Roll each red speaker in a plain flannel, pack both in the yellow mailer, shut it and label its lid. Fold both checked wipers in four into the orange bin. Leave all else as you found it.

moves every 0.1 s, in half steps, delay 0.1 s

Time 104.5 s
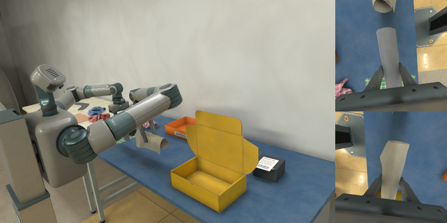C518 R457649586519596478575500566057e490573530 L407650644500600500425500433051e327589671

B499492500
B499493500
R500496497 B499495500
B499497500
B499498500
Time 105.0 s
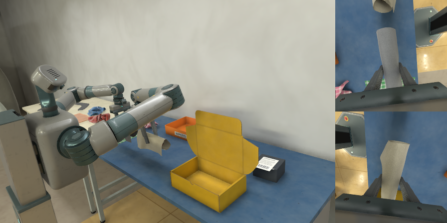C518 R460649582519596478575501566057e492573526 L409650641500600500425500433051e329589668

hold
B500499500
B500498500
B500496500
B499495500
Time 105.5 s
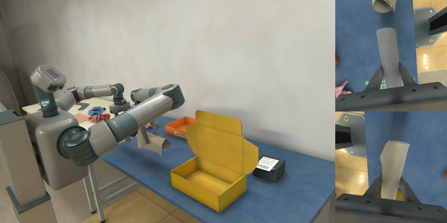C518 R460649582519596478575500566057e492572526 L409650641500600500425500433051e329589667

B499494500
B498493500
B498492500
B498491500
B499490500
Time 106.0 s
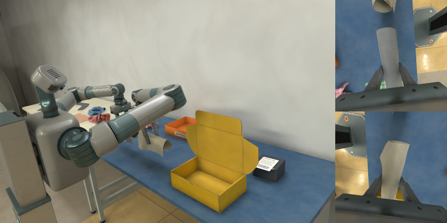C518 R461649579519596478575500566057e494572523 L411650638500600500425500434051e331589664

B498489500
B498489500
B498489500
B498489500
B498490500
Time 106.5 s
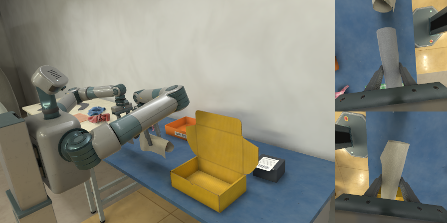C518 R464649574519596478575500566057e497572518 L414649633500600500425500434051e334589660

B498490500
B498491500
B498491500
B499493500
B499493500
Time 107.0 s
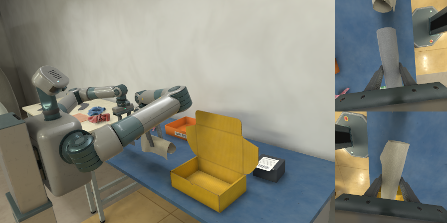C518 R467649570519596478575500566057e499572514 L416650628500600500425500433051e336589655

B499495500
B499496500
hold
B500499500
B500499500
